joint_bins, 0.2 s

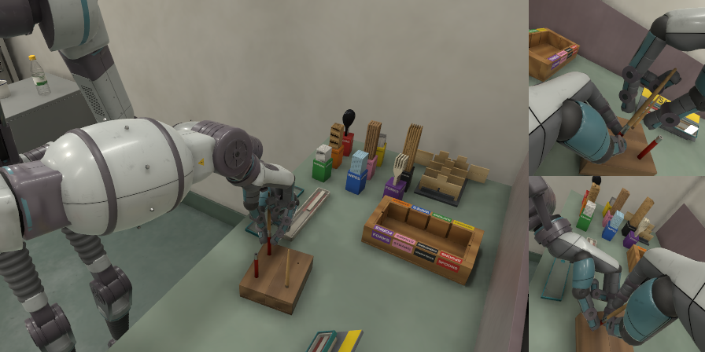R joints 95 8 -100 95 70 -44 14, 557 302 151, 1 -1 -100, 20 98 -1, 5, tips 21 40 153, 24 76 155, 9 54 91. L joints -2 12 21 119 56 -50 31, 552 310 86, 44 -75 -50, -86 -50 0, 0, tips 22 -47 153, 25 -71 154, 9 -56 79. Torso joints 534. Camera 976 -158 706, -56 59 -58, 73 68 0

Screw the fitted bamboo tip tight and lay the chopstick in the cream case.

125 125 133 113 178 125 45 11 128 128 128 128 128 128 128 128 129 128 128 128 128 128 128 128 0 129 128 128 128 128 128 128 128 128 128
